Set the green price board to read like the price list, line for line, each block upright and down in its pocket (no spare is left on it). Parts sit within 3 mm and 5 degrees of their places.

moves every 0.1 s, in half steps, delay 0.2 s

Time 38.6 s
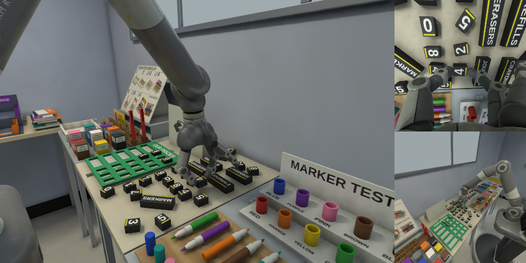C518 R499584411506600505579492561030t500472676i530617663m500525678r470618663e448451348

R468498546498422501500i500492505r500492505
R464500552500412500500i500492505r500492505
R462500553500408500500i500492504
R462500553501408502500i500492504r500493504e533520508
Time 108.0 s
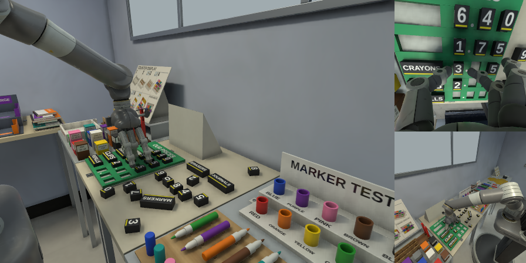C518 R434585456505600494561492421041t500466676i530608670m500531678r470608670e387469384

R563500435500440500500i500509493r500509493
R572500426500432500500i500506495r500506495
R575498423498430501500
R575498423498428501500i500502499r500501499
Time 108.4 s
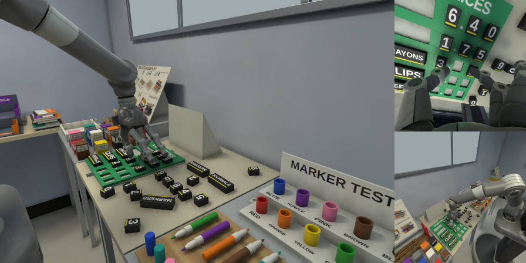C518 R446583444507600497586492450046t500464676i530622659m500534678r470623658e397459377

R577500424500428500500
R575500423500430500500
R575500423499428498500
R574498425499430498500
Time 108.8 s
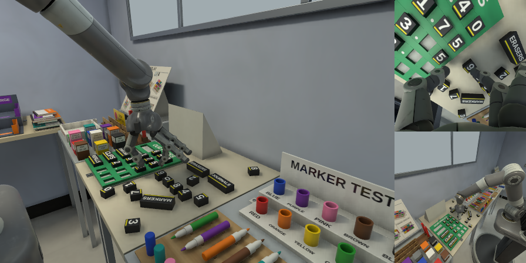C518 R463583427507600501600493504047t500464676i530625657m500534678r470624657e411451366

R562498436500442500500
R548502450500456500500
R531510468499470498500
R517518485497484499500
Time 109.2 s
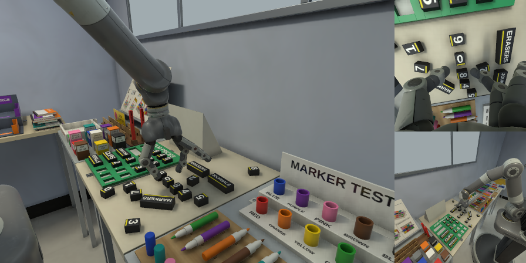C518 R478583412507600505586492550047t500464676i530624658m500534678r470624657e422447358

R508514494498494501500
hold
hold
hold
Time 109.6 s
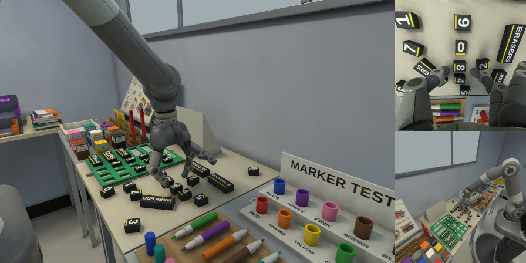C518 R481586409506600504580493560047t500464676i530624658m500534678r470624657e425448358

R500514500t500504500m500495500
R499528498t500505500
R499526498m500495500
R499518498t500505500m500495500
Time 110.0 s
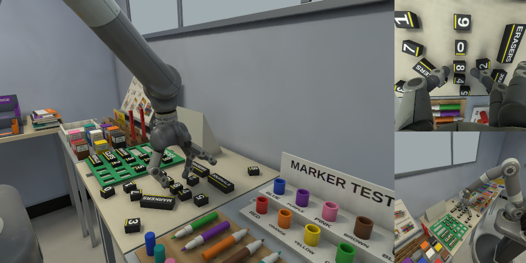C518 R481588409506600504580493559043t500465676i530624658m500532678r470624657e426449360

Rt500505500m500495500
Rt500505500m500495500
Rt500505500m500495500
R500498500t500501500m500496499r500499501
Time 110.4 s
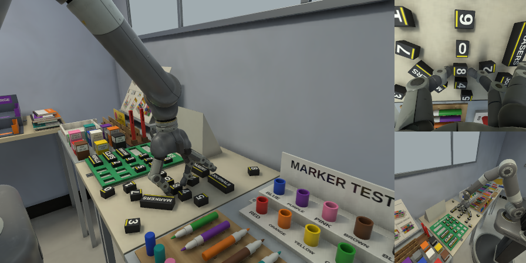C518 R481591408506600504580493559032t500471676i530624658m500526678r470624657e426449361

R500486500t500504499i500498502m500491497r500494505
R499472503t500505498i500492506m500490496r500493506
R491458509t500507498i500490508m500489497r500492506
R481456519m500490497r500492506
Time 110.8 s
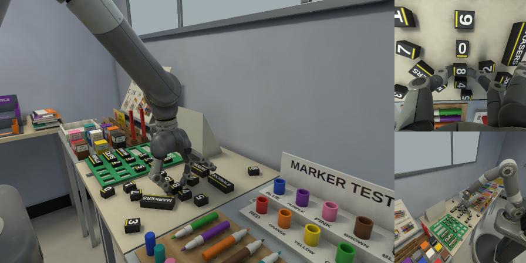C518 R481589409506600505580492559030t500471676i530623659m500525678r470621660e425448359

R464468535i500492506r500492506e470492495
R449486549i500492505r500492505e467500510
R436496563i500492505r500492505
R428500569i500493504r500492505
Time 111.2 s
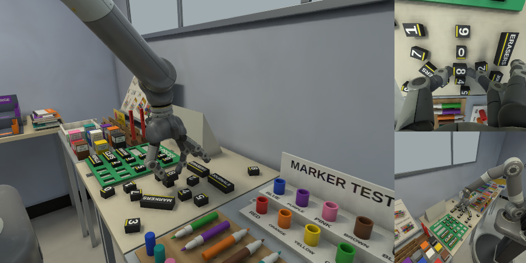C518 R475581414506600505580492559029t500472676i530612668m500524678r470612667e419447358

R425500573i500492504r500492505
R423500574r500492505
R423500574i500494503r500493504
R426502570i500494503
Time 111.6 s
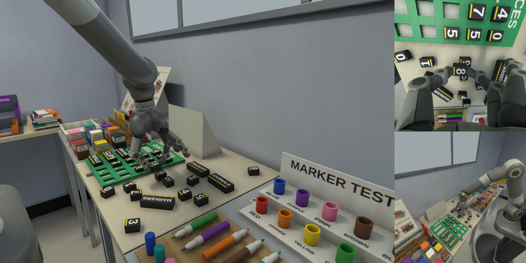C518 R459581430506600504580493559029t500472676i530602673m500524678r470602673e413449364

R437510560
R452520546502502499500
R470526529
R483522515
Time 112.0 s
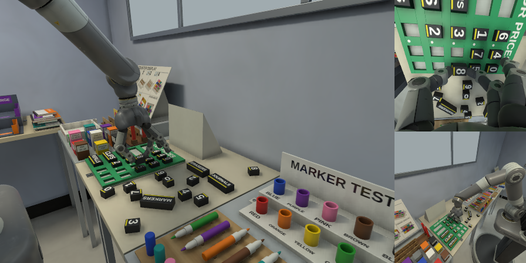C518 R444583444506600504580492559029t500472676i530596676m500524678r470597676e407454371

R494512505
R498504501
hold
hold
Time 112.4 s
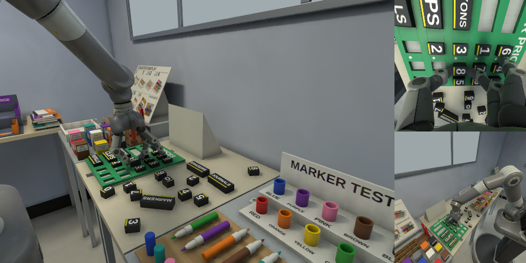C518 R440587448507600505581492558029t500472676i530595676m500524678r470597676e406456374

R502502499500498500500
R501504497
R499506498
R500506500
R500506500
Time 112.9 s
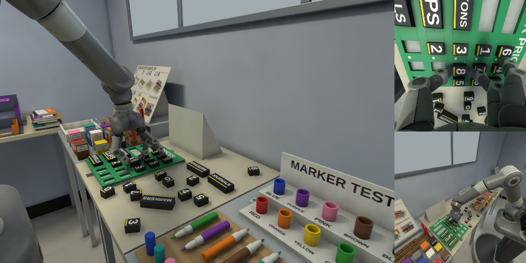C518 R440587447507600505580492559029t500472676i530595676m500524678r470597676e406456374

R500506500
hold
hold
R500500500
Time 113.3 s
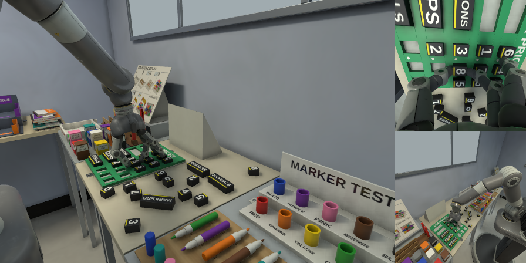C518 R440589447507600504580492559029t500472676i530595676m500524678r470597676e406456375

hold
Rt500505498m500493498
Rt500502500m500498500
R500502500t500499500m500501500
Rt500498500m500502500
R499500498t500496500m500503500
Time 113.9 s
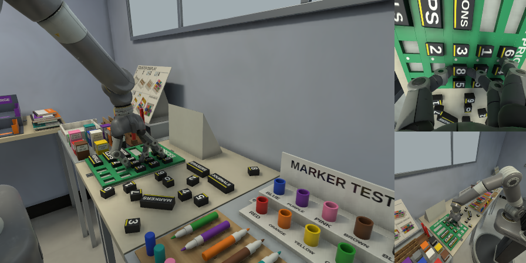C518 R440589447507600505580492559031t500471676i530595676m500526679r470597676e406456375

R499496498t500495500m500504500
R499490498t500491500i500514492m500508500r500513492
R503476492500496500500t500494500i500519489m500506500r500517490
R510466481500492500500t500497500i500520488r500516490
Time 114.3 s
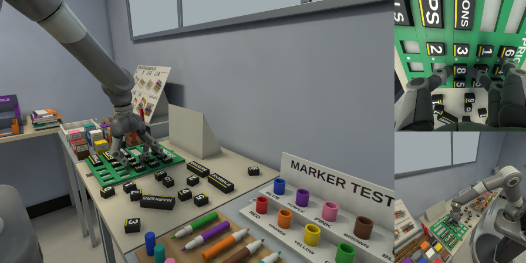C518 R440588447507600505580492559040t500466676i530597675m500530679r470599675e406456374

R524474456500484500500i500517488r500516489
R536490431500474500500i500511491r500512491
R549500412498466501500i500507494r500509493
R555500397498462501500i500504497e533470442
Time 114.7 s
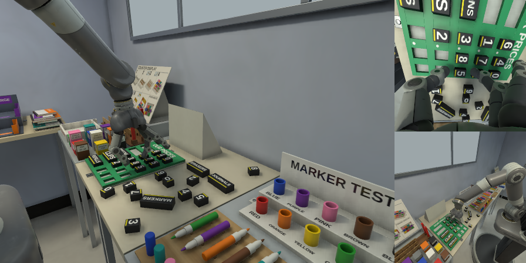C518 R445583438506600506572491569047t500463676i530620661m500534679r470620661e410450365

R559500393500460500500e531470439
R558500391500460500500i500501499r500501499
R557500394498460501500
R556500399498460501500
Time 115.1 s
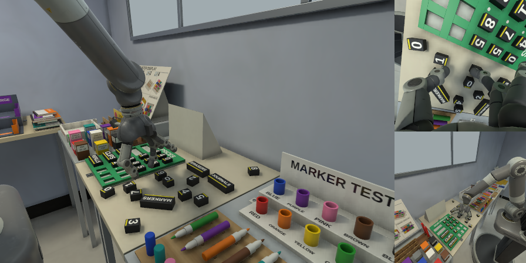C518 R458583415504600508548491587047t500463676i530624657m500534679r470624658e417443351

R548500414497466499500
R536502431497474499500
R523510457498484501500
R513518477500490500500
